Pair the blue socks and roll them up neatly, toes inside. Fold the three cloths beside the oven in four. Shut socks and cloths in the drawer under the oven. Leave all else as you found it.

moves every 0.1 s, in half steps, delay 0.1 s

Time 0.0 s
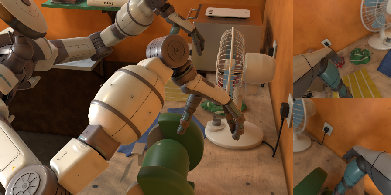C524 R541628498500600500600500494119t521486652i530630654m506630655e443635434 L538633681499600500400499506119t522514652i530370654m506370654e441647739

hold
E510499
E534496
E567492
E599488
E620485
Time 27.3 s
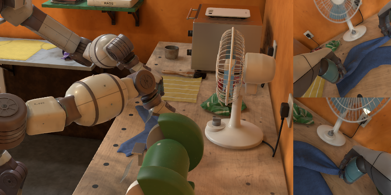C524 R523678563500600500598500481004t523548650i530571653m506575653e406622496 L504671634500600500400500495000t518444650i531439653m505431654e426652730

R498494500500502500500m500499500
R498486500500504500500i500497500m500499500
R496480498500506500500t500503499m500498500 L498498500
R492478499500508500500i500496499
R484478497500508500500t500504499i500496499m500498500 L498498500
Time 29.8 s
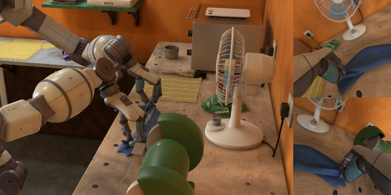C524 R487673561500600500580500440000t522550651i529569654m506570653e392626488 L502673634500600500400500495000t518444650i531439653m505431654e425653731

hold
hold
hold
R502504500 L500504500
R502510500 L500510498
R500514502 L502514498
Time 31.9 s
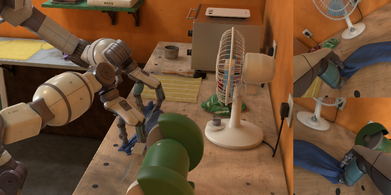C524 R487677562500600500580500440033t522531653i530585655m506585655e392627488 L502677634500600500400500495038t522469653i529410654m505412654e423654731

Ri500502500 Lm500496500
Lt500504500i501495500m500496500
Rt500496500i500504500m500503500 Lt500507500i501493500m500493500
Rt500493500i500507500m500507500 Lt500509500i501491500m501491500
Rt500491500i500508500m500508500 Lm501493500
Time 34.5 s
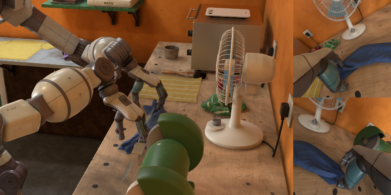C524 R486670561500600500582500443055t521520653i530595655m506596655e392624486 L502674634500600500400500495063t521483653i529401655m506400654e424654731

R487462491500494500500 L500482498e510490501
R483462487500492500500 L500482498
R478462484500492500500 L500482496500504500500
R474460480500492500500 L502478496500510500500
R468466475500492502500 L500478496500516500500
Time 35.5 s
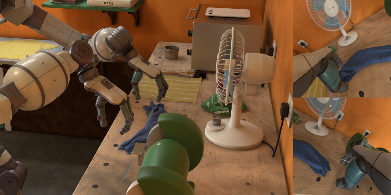C524 R472652549500600499590499457055t521520653i530596655m506596655e373610470 L501663631500600500402500518062t521483653i530401655m505400654e428647734

R456482456500490500500 L499476484500528500500
R456486454500490500500 L499478484500528500500
R456488452500490500500 L498480482500528500500
R455488450500488502500 L498480480498530500500
R455490448500488502500 L496480478498530500500
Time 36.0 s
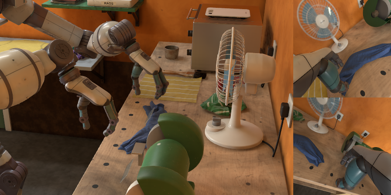C524 R459648537500600499594499466055t521520653i530596655m506596655e352600461 L501657626500600500410500544062t521483653i530401655m505400654e431643735

R457492448502490500500 L496482476500530500500e516480501
R459494447502490500500 L498484474500532500500
R461494445500490500500 L498486474500532502500
R461496447500490500500 L495488472500532502500
R461496447502490500500 L496488472500530500500
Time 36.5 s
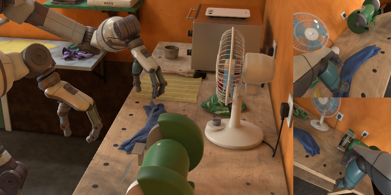C524 R448646522500600499597499476055t521520653i530596655m506596655e329586456 L500652619500600501427500569062t521483653i530401655m505400654e436638734

R465498447502490500500 L495488470498530500500
R467496447500490500500 L495490470498532500500
R467498451500490502500 L497494470500532500500
R470498453500492500500 L497494470500530500500
R474500452502492500500 L497494470500530500500
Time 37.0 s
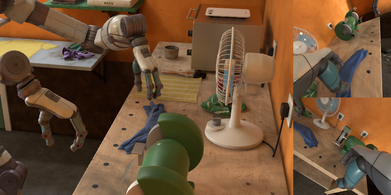C524 R438645508500600499599500485055t521520653i530596655m506596655e310573457 L499650611500600500451500587062t521483653i530401655m505400654e440636728

R476500454502492500500 L495496470500530500500
R476500456500492500500 L496496472500528500500
R476500460500492500500 L496496472500528502500
R481500464500494500500 L496498472500528502500
R483498465500494500500 L498498474500528500500
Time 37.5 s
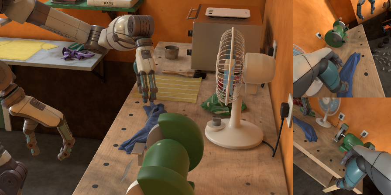C524 R432645496500600500600500493055t521520653i530596655m506596655e299564460 L498649603500600500477500597062t521483653i530401655m505400654e445634721

R485500467500494500500 L496498474500526500500
R485500469500496500500e479490508 L496498474500526500500
R488500475500496500500 L496500476500524500500
R490500479500496500500 L496500476500522500500
R493500487 L496500478500522500500
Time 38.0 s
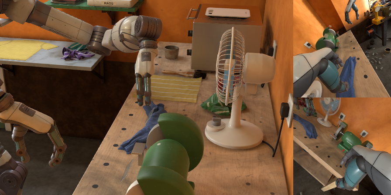C524 R428645489500600500600500498055t521520653i530596655m506596655e294560462 L496648596500600500502500600062t521483653i530401655m505400654e449633713

L496502478500522500500
R500500500 L498500480500520500500
L498500482500518500500
L497500484500518500500
L497502484500516500500
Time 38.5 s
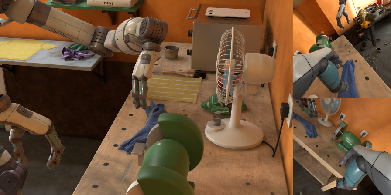C524 R427645487500600500600500498055t521520653i530596655m506596655e294560462 L496648591500600500521500598062t521483653i530401655m505400654e452632705

L497500484500514500500
L497500486500514500500
L497500488500514500500
L499500490500510500500
L499500494500506500500
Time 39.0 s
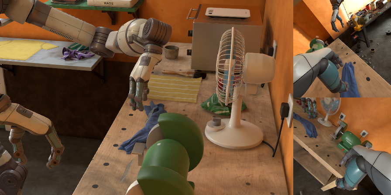C524 R427645487500600500600500498055t521520653i530596655m506596655e294560462 L495648587500600500535500594062t521483653i530401655m505400654e454631700

hold
hold
hold
L497504492500502500500t500496500i500504500m500504500
L492510483502504500500t500495500i500505500m500505500
L490512477502506500500t500495500i500505500m500505500
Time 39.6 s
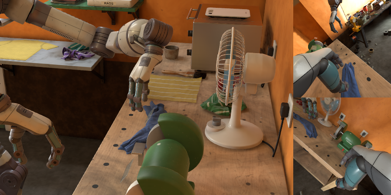C524 R427645488500600500600500498055t521520653i530596655m506596655e294560462 L494649586500600500537500593058t521481653i530403655m505403654e454631698

L490512473500508500500t500501500i500501500m501500500
L485516469500510500500t500494499i500505499m500502499
L483522465500510500500t500499500i500502500m500502500
L483524463500510500500t500499500m500501500
L485526463500512500500t500492499i500505499m500503500
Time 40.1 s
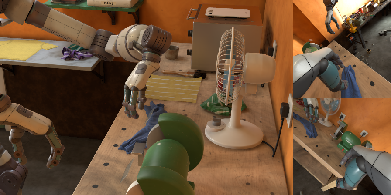C524 R427645488500600500600500498055t521520653i530596655m506596655e294560462 L490654577500600500545500590049t521477653i530408655m506407654e454632690

L482528461500514500500t500500501i500499500m500501500
L483532463500514498500t500501500i500498500e499502468
L485536467500512498500
L488538473502510500500
L488542479502512500500t500501500
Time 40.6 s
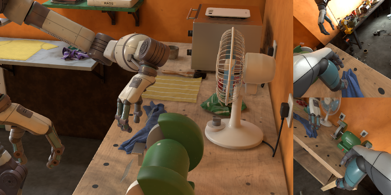C524 R427645487500600500600500498055t521520653i530596655m506596655e294560462 L486662568501600501555499584048t521476653i530408654m506408654e453634681

L493538485500512498500
L495536490500510500500
L497534494500508500500
L498528496500506500500
L500524498500506500500
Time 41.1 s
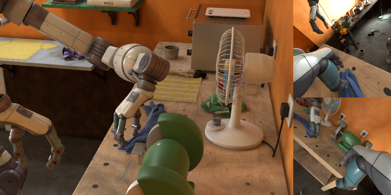C524 R427645487500600500600500498055t521520653i530596655m506596655e294560462 L485672565501600501563498578049t521476653i530407654m506408654e452637677

L500518500
L500516500
L500516500
L500514500
L500508500
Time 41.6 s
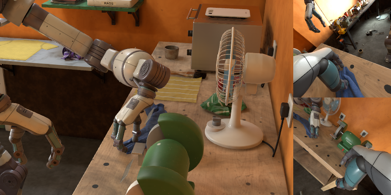C524 R427645487500600500600500498055t521520653i530596655m506596655e294560462 L485677565501600501564499577049t521476653i530407654m506408654e451638676

hold
hold
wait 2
L502504504t500497500i500503500m500502500
L505504506i500501500m500501500
L505504506t501494500i500504500m500502500
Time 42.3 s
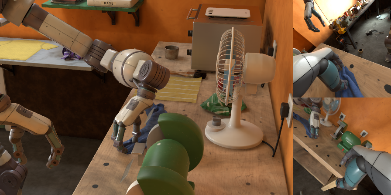C524 R427645487500600500600500498055t521520653i530596655m506596655e294560462 L485678565501600502564498577046t521475653i530409654m506409654e451638677

L505504506t501491499i500505499m500503499
L505504506i500505499
L505504506t501493499i500504500m500503500
L505502506t501495499i500503500m500503500
L505502506t501496500i500503500
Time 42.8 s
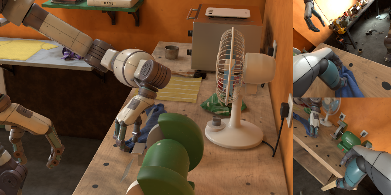C524 R427645488500600500600500498055t521520653i530596655m506596655e294560462 L486678566501600501564498576033t522467652i530415654m506412654e451638678

L505502506t500496500i500503500m500503500
L505502506t500496500i500503500m500503500
L505502506t500496500i500503500m500503500
L507502505t501497500i500503500m500503500
L507502505t501497499i500503499m500503500
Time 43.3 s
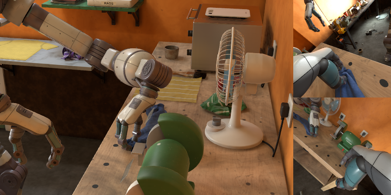C524 R427645487500600500600500498055t521520653i530596655m506596655e294560462 L487678567501600501564498576022t522461652i530419654m506417653e451638678

L505502506t500497499i500503499m500503500
L504502504t500498500m500503500
L504502504
Li500502500
Lt500499500m500502500
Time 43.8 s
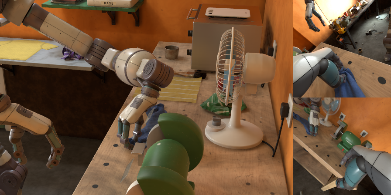C524 R427645487500600500600500498055t521520653i530596655m506596655e294560462 L488678569501600501564498577015t522456651i529422653m506421654e451638679

Li500502500
Lt500499500i500502500m500502500
Li500502500
Lt500498500i500502500m500502500
Li500502500
Lt500498500i500502500m500502500
Lt500498500i500502500m500502500
